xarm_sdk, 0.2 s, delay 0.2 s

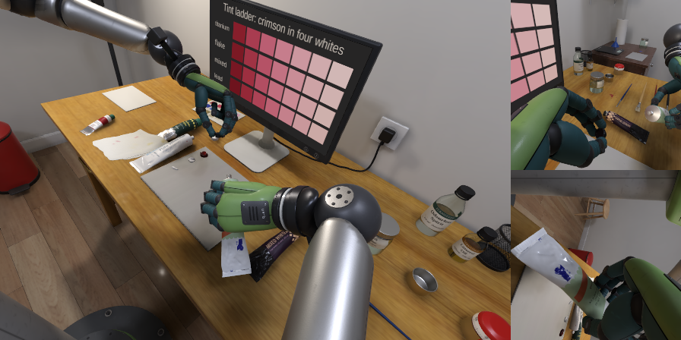R 452 -16 167, 18 75 -64, -98 20 -4, 30, tips 13 25 124, 21 71 125, 5 71 125, -12 68 122, -28 69 109. L 484 156 212, -15 -67 -73, -90 40 -17, 7, tips 14 -37 124, 24 -60 125, 6 -58 125, -10 -43 56, -22 -42 51. Camera 324 -261 520, 41 61 -68, 89 -44 13
right.set_servo_cartesian([452.0, -15.7, 166.5, -176.7, 50.2, -98.9])
right.set_gripper_position(270)
right.move_thumb(13.2, 25.1, 124.2)
right.move_index(21.2, 70.6, 125.1)
right.move_middle(4.6, 70.5, 124.9)
right.move_ring(-12.0, 68.1, 121.8)
right.move_little(-27.6, 68.8, 109.2)
left.set_servo_cartesian([483.5, 156.2, 212.1, -166.6, -41.4, -122.8])
left.set_gripper_position(66)
left.move_thumb(14.4, -36.9, 123.5)
left.move_index(23.9, -60.3, 125.0)
left.move_middle(6.0, -58.3, 124.9)
left.move_ring(-10.0, -42.5, 56.2)
left.move_little(-21.6, -41.6, 50.9)

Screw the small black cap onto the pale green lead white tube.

right.set_servo_cartesian([451.9, -16.0, 167.1, -176.7, 50.1, -99.0])
right.set_gripper_position(141)
right.move_thumb(12.7, 41.1, 120.3)
right.move_index(20.8, 61.0, 122.4)
right.move_middle(3.8, 65.8, 123.1)
right.move_ring(-11.6, 65.4, 120.8)
right.move_little(-27.5, 68.7, 109.2)
left.set_servo_cartesian([478.3, 126.2, 227.9, -195.5, -57.9, -86.1])
left.set_gripper_position(0)
left.move_thumb(16.9, -50.8, 118.9)
left.move_index(22.1, -51.3, 122.0)
left.move_middle(5.5, -52.8, 122.0)
left.move_ring(-10.4, -42.1, 56.6)
left.move_little(-20.9, -40.8, 51.6)
